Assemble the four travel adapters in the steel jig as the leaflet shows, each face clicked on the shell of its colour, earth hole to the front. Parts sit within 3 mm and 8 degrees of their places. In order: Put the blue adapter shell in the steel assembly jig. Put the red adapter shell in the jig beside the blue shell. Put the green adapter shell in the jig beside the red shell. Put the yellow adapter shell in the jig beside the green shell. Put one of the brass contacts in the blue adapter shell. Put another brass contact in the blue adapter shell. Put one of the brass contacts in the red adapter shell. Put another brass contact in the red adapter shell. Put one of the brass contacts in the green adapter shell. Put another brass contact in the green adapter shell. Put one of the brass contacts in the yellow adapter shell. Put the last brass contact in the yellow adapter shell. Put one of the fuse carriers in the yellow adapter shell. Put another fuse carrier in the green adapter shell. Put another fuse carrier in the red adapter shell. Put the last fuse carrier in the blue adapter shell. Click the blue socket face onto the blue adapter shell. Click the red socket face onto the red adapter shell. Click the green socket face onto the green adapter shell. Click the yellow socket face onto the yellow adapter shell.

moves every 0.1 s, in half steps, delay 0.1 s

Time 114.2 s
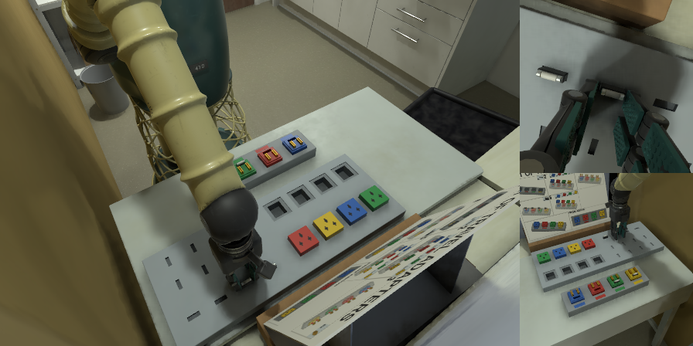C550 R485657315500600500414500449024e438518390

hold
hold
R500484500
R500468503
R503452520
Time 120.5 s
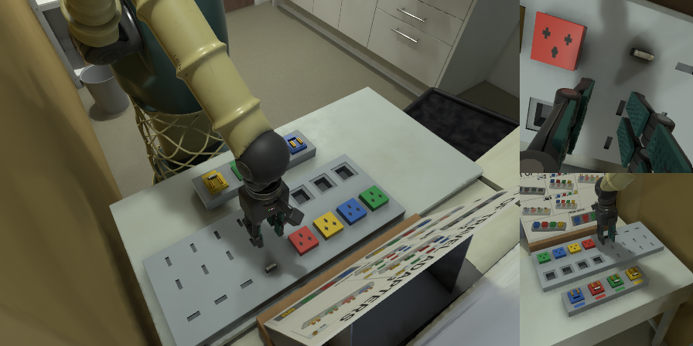C550 R498648332500600501414500449037e436510399

R501522448
R501516476
hold
hold
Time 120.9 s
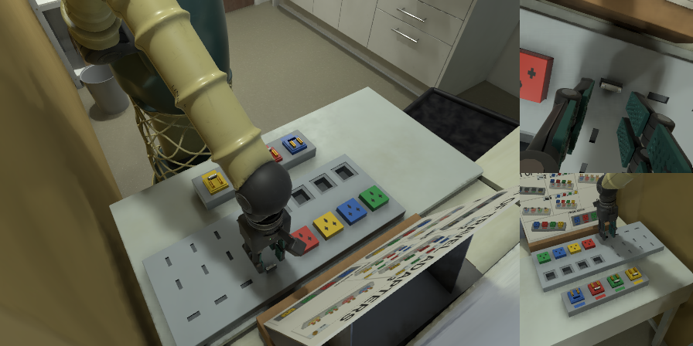C550 R498652322500600501414500449037e437517391

hold
hold
hold
R500514500
R500528500
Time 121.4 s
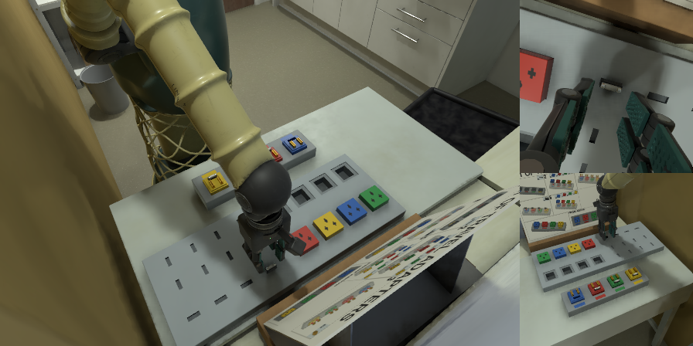C550 R498652323500600500414500449037e437517391

R502528501
R502514501
hold
hold
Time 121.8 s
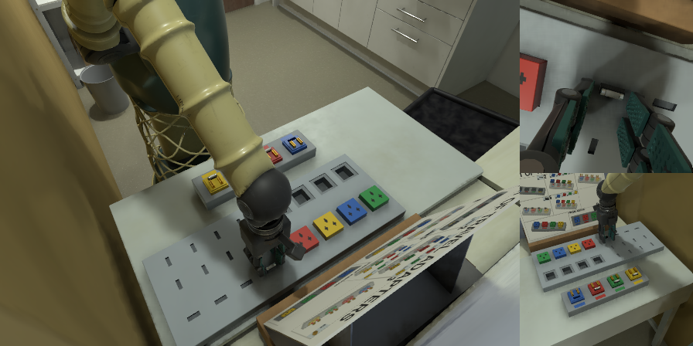C550 R498656323500600500414500449037e438519390

R500502500500502500463
hold
R500500500500500500500
hold
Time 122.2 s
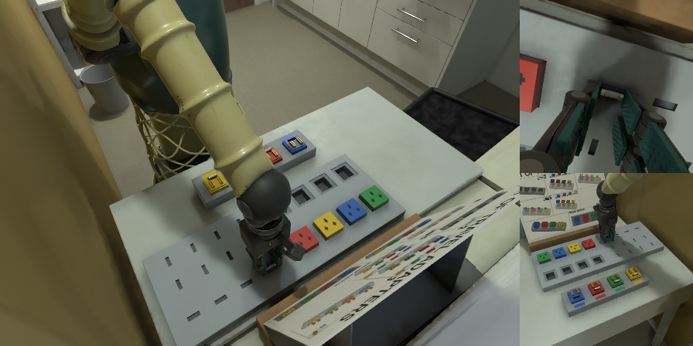C550 R498657323500600500413500450024e439519390

hold
hold
R499484502
R499466504
R505450521
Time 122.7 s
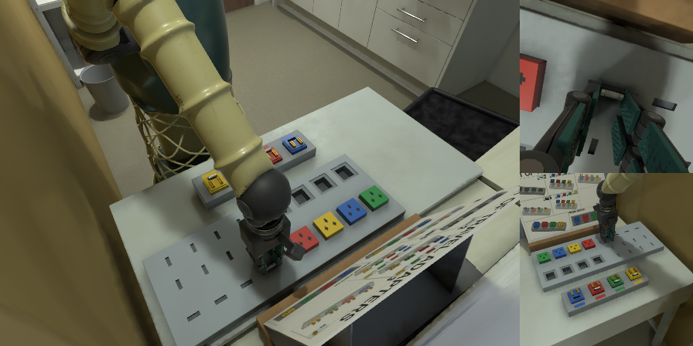C550 R498656323500600500414500450024e438519390

R509448542
R515458571
R518474593
R520488601
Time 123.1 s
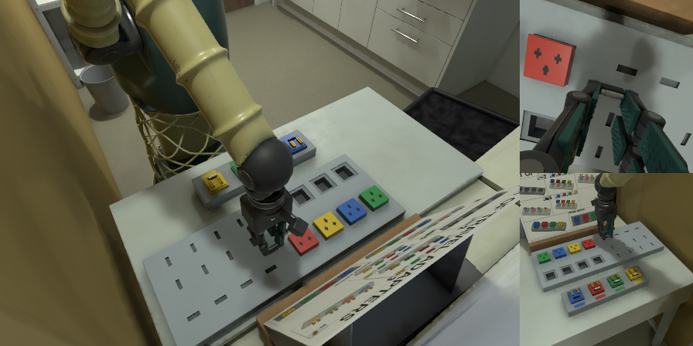C550 R500646332500600500414500450024e437511398

R522496605
R520500604
R519500606
R520498604
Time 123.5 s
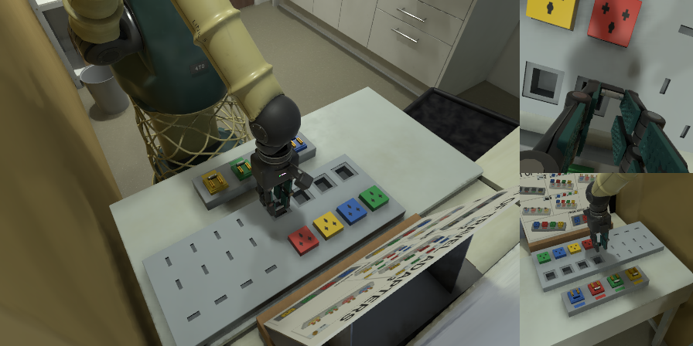C550 R505644354500600499414500450024e440504413

R522500605
R520500607
R519500606
R520500604e506484552
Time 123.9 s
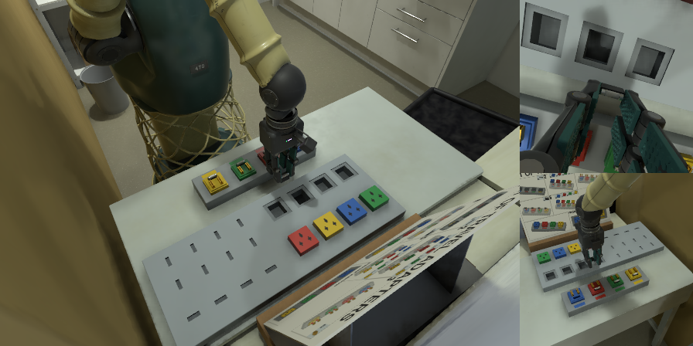C550 R509644377500600499414500450024e444499427

R520500604e496486532
R521500603e490488517
R520504601e487492500
R517510587e494498495
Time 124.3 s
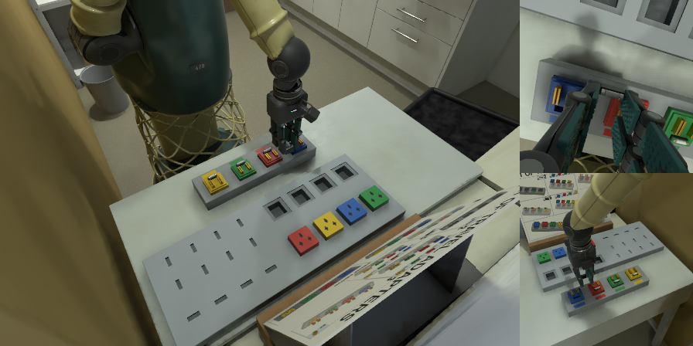C550 R514645399500600499414499450024e445496436

R514516565e502504491
R508520536e504508481
R503520512e503510475
R500512500e501506481
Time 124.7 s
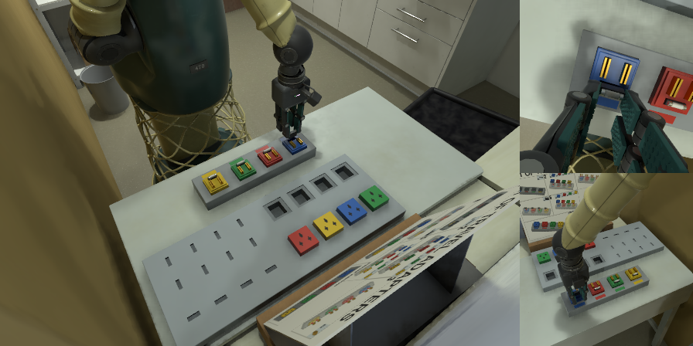C550 R517648414500600500414500450024e445496436

Re500502493
hold
hold
R500500500
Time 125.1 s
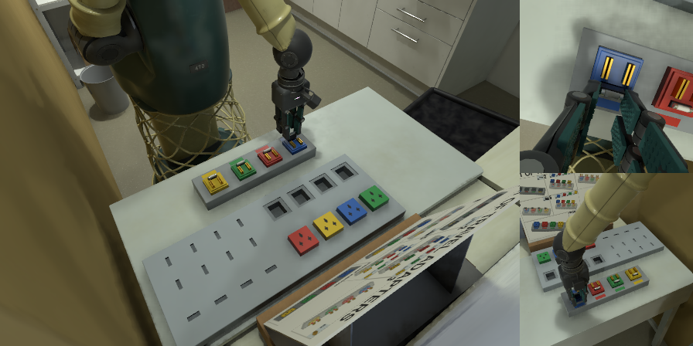C550 R517649414500600500414500450024e445497433

R500502500
R502504501
R502508501
R500510500
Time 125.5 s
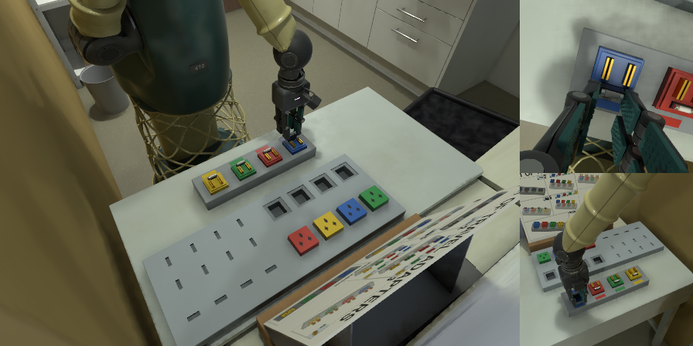C550 R517650414500600500414500450024e446497433

R497512500
R497514500
R500516500
hold
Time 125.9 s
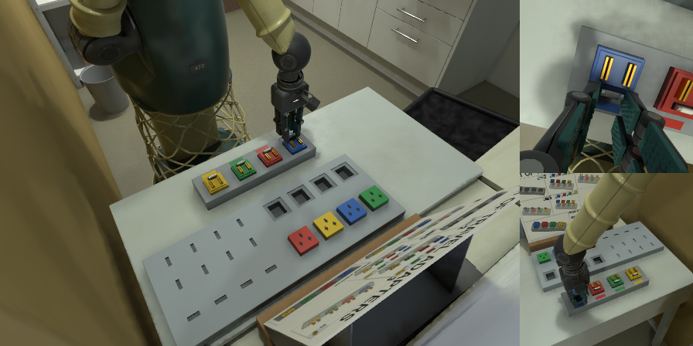C550 R516652414500600500414500450024e447498433

R500500500
hold
hold
hold
hold
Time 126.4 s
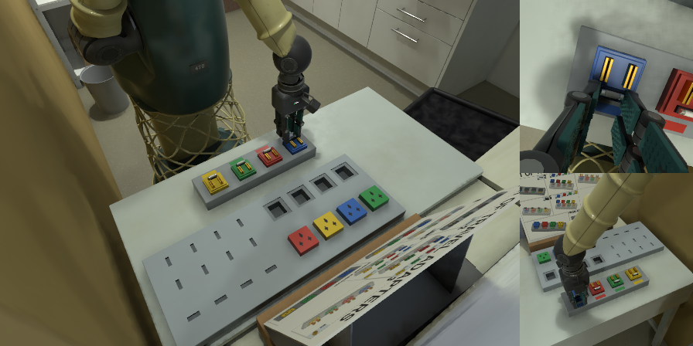C550 R517653414500600500414500450024e448499433

hold
hold
R500500500500500500515
R500500500500500500513
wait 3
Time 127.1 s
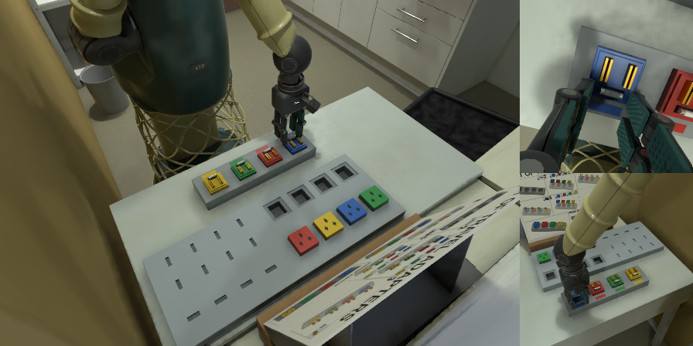C550 R517653414500600500414500450037e448499433

hold
R500484500
R502470497500502500500
R509474484500514500500
R519488467499528502527
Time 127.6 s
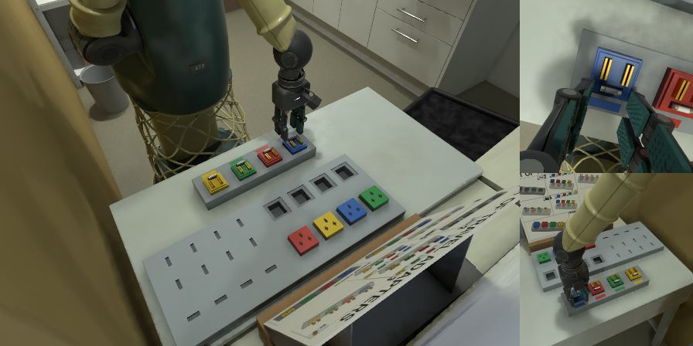C550 R517649414500600500413500451037e446497433

R527496453499536502500e518512496
R529496447500538500500e511516471
R528498441498538499500e514518471
R530500443498538499500e524518488
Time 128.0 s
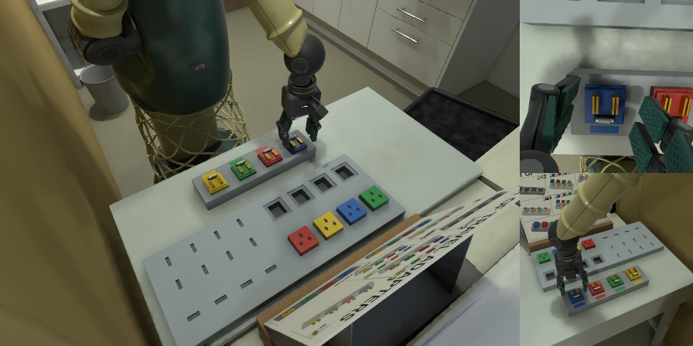C550 R523647403500600500403500476064e448499431

R532500444500540500500e526520489
R532500444500540500500e517522473
R530500443498538499500e517522473
R530500443498538499500e525522486
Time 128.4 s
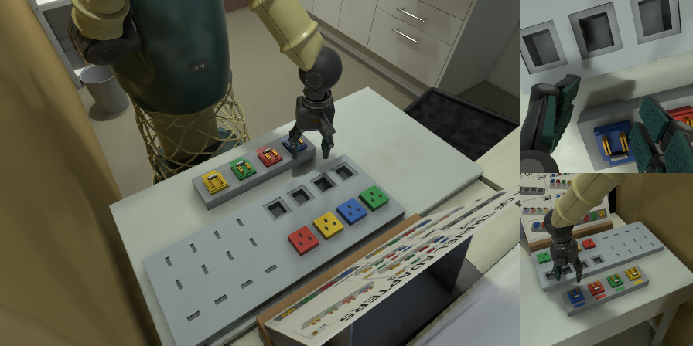C550 R529648390500600501400500506064e452504426

R530498445497538500500e527522487
R530500445497538500500e517526473
R530500443500540500500e517526473
R530502443500540500500e523526482
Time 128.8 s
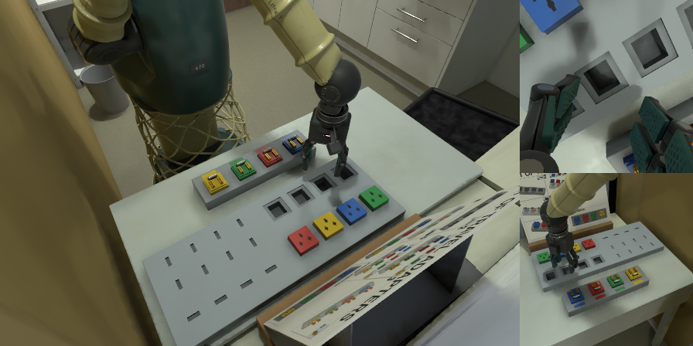C550 R536647378499600500406500534064e457509422

R532500444498538499500e517528473
R530502445498538499500e515528469
R528502441498538499500e519530471
R532504444498538499500e515534466
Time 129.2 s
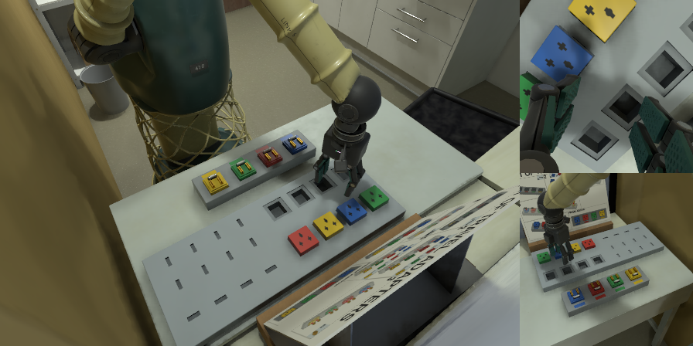C550 R542648365500600500420500560064e461515416

R532508447498538499500e518538469
R526512447498538499500e525536479
R519518461498534499500e520530480
R514522478500528500500e509526477
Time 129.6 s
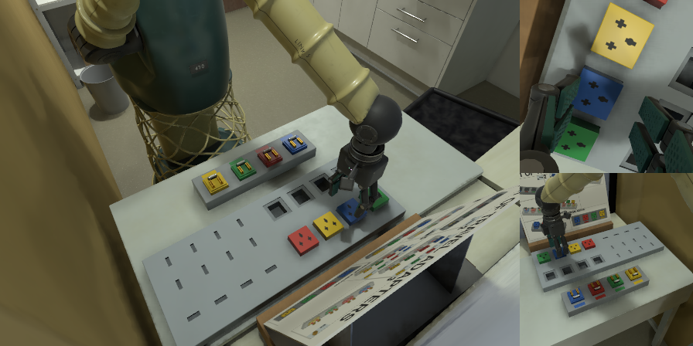C550 R548650354500600500441500581064e465523409

R506514489500518500500e503514485
Re500502497
hold
hold
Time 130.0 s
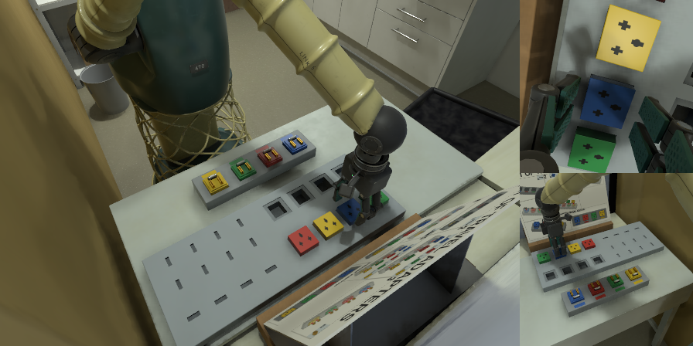C550 R549652352500600500450500587064e467527406

R500516500
R499528502
R499526502
R500514500
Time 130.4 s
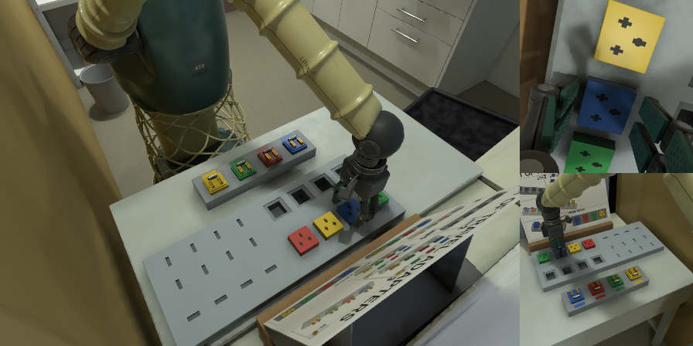C550 R549656352500600500450500586064e468528406

hold
hold
R500500500500500500460
R500500500500500500460
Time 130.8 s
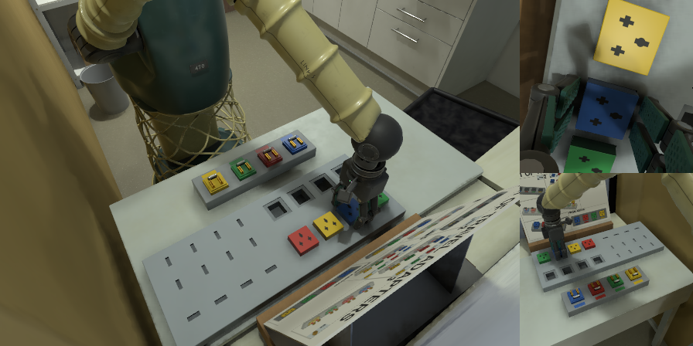C550 R549657352500600500450500586064e468529405

R500500500500500500460
R499500502500500500490
R499498502500500500490
R500498500500500500490
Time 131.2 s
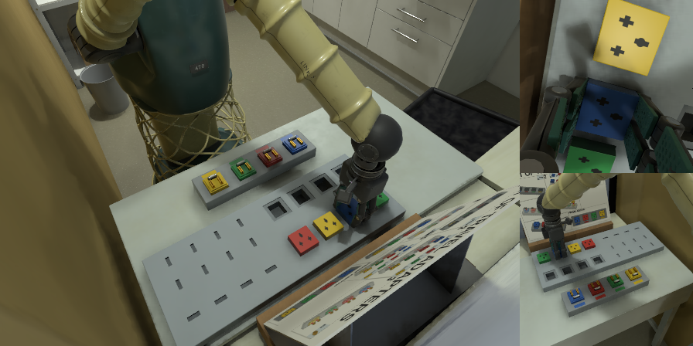C550 R549657352500600500450500586049e468529405

hold
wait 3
R500484500
R499468504
R493452517e480468517
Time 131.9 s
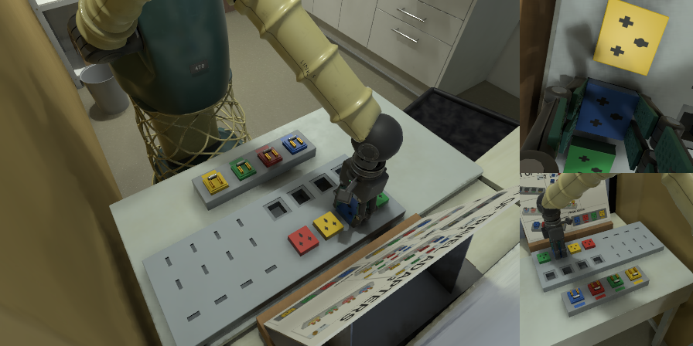C550 R549656352500600500450500586049e468528406

R485448531e474458525
R471456553e471448539
R460472575e472444549
R455486584499500502500e472446551
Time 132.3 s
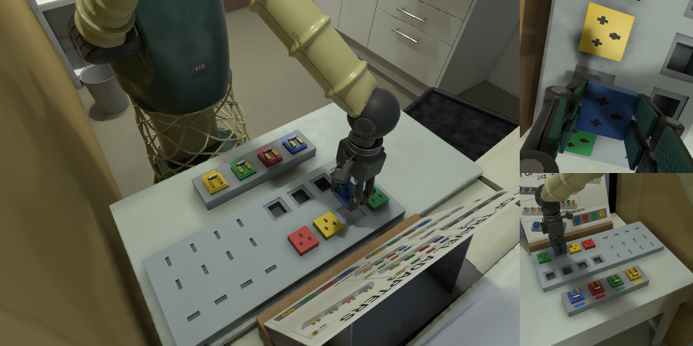C550 R546646359500600500450500586049e463519412

R453492587
R453498587
R453500587e462462524
R455500588e458466516
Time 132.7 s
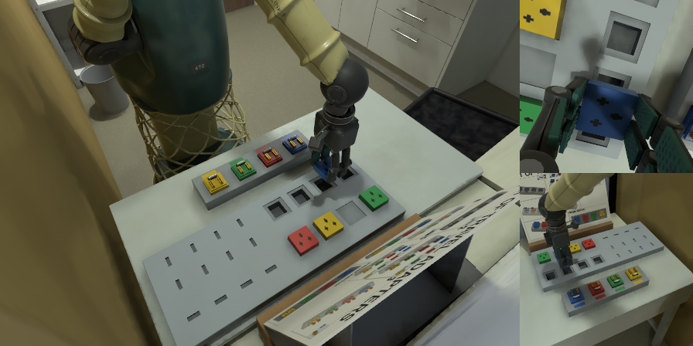C550 R536644377500600499450501586049e457508424

R454500583
R454502586e473468540
R457504585e467474521
R463510570e476482509
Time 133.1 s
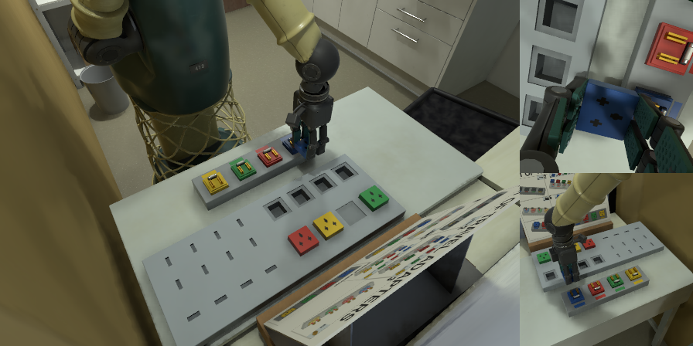C550 R526644396500600499450501586049e450501431

R472514549
R487516525
R497514508
R500508500
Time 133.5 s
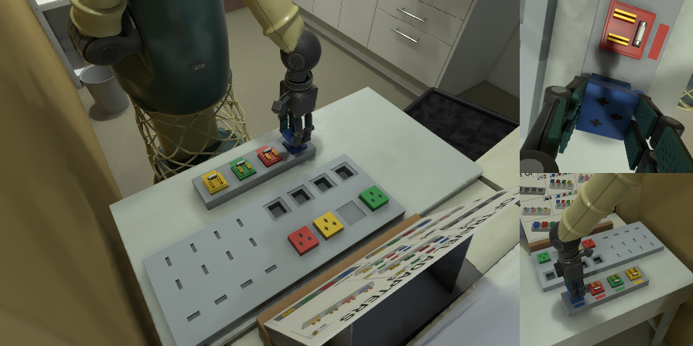C550 R520647407500600499450500586049e447498433

hold
hold
hold
hold
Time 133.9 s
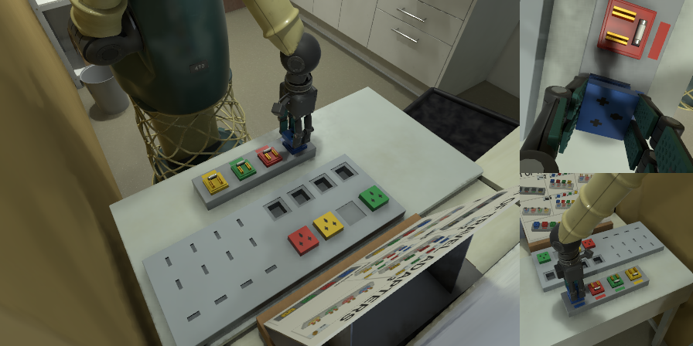C550 R520648407500600500450500586049e448499433

Re493502482
Re485504467
Re483506463
R502502501497500500500
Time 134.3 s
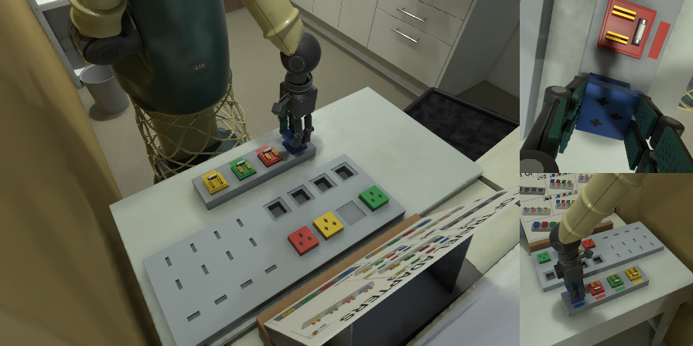C550 R520648407500600500450500586049e446499430

R504504505490500503500e517498527
R504506508488500503500
R504508505492500501500
R500510500
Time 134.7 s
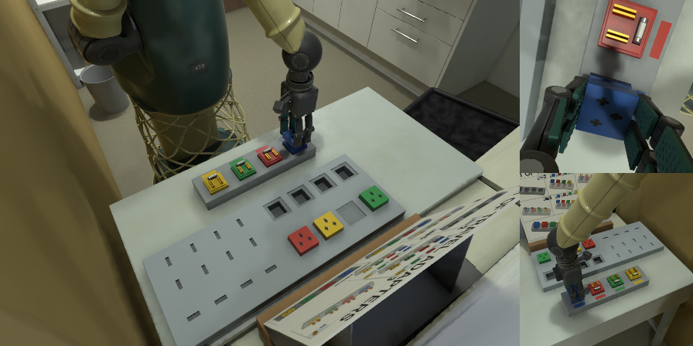C550 R521649408498600494450504586049e448499432

R498512499
R500512500
R500506497
R498502493
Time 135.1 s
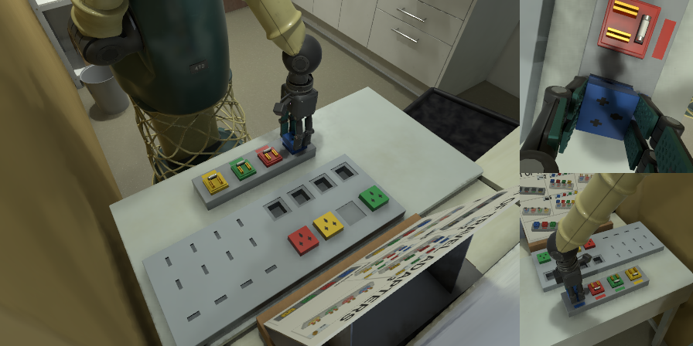C550 R521652408498600493450505586049e451500434

R498502493
R500502497
R501504498503500500500
R500510497508500499500
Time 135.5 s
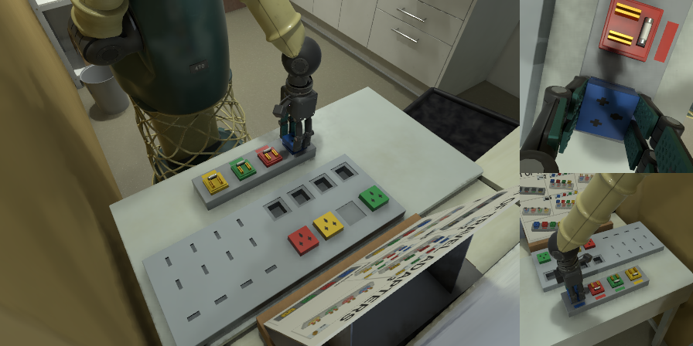C550 R521652407498600494450505586049e450500433

R500512497510500497500
R501512498507500498500
R500510500
hold
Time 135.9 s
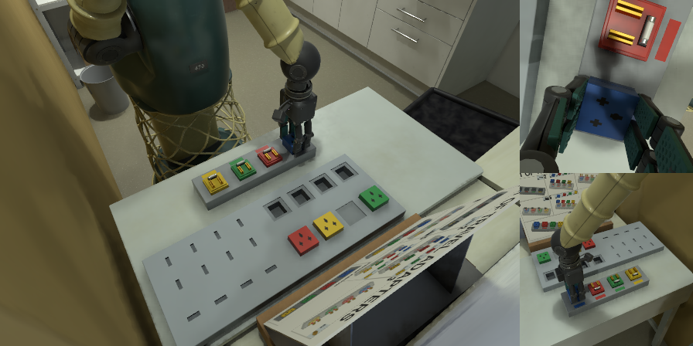C550 R521653407500600500449500586050e448502425

hold
R500506500
R500502500499500502514
R500500500
hold
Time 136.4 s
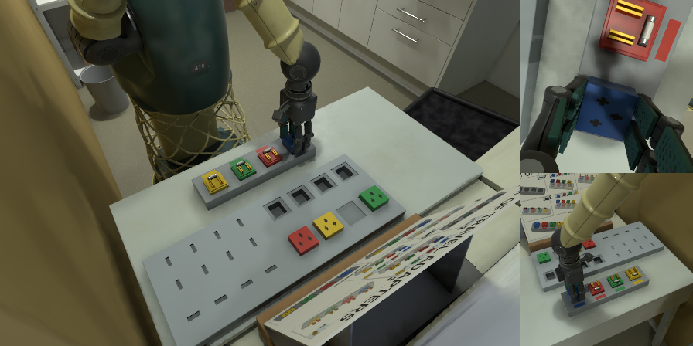C550 R521653407500600501449499586052e448502425

R500498500498500499500
R500500500
hold
hold
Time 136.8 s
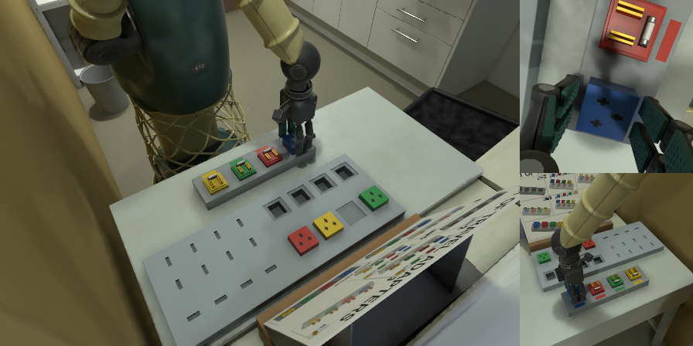C550 R521653407500600500449500586064e448502425

hold
R500484500
R501470496e476490495
R499468467
R499478434
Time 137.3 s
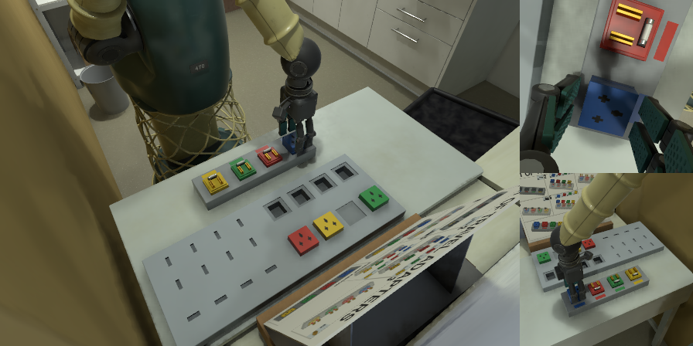C550 R521650407500600500449500586064e445500425

R499490410
R500496396e484522438
R499498390e483526433
R498500389
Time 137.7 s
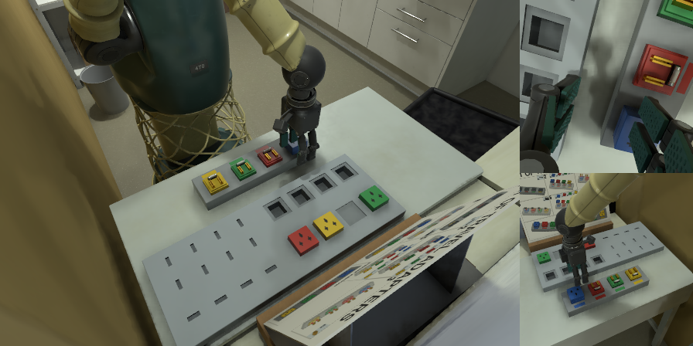C550 R520646389500600500449500586064e441503415

R499500390
R501500391e488532442
R500500388
R496502390
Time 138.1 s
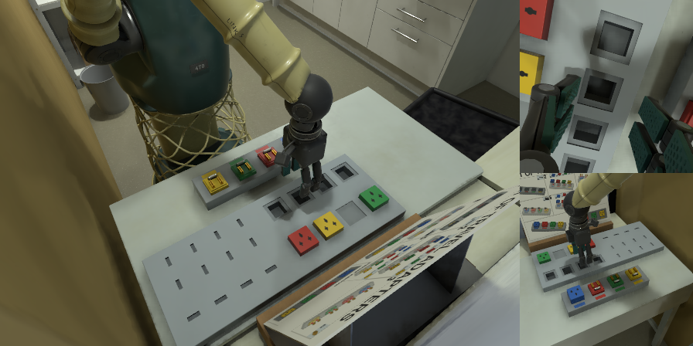C550 R520646364500600500449500586064e438509401

R498506392
R500514398e496544445
R500524423
R500530453
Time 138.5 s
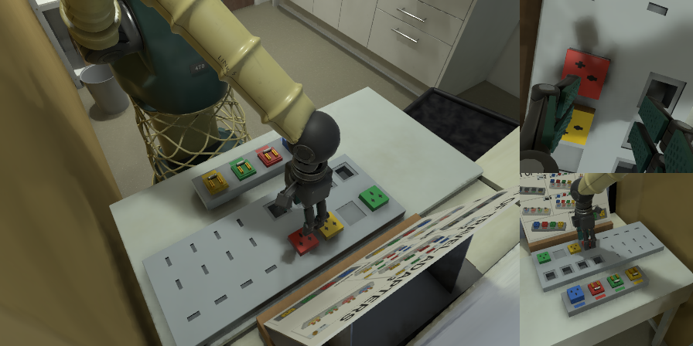C550 R519648341500600500449500586064e436518389

R501520478
hold
hold
hold
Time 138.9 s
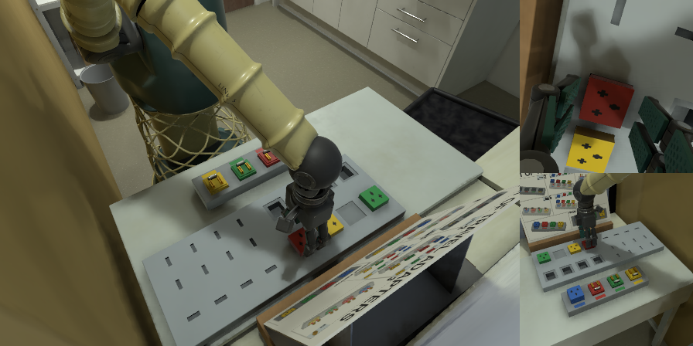C550 R519652334500600500449500586064e437523385

hold
hold
R500516500
R501530498
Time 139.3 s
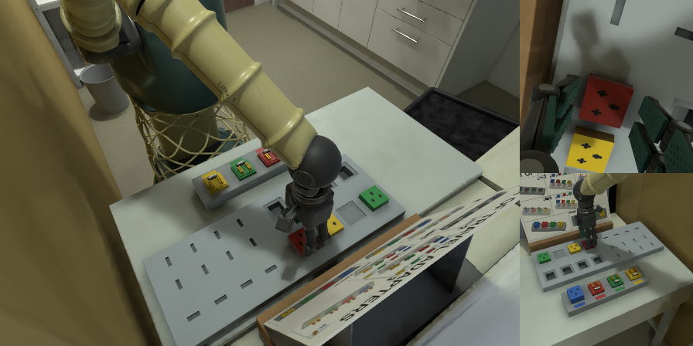C550 R519652334500600500449500586064e437523385

R503528500
R502514501
hold
hold
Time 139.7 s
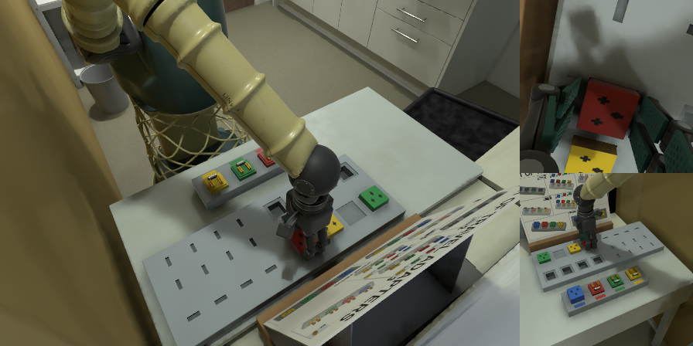C550 R519657334500600500449500586064e439525384

R500500500500500500460
R500500500500500500460
R500500500500500500460
R500502500500500500490
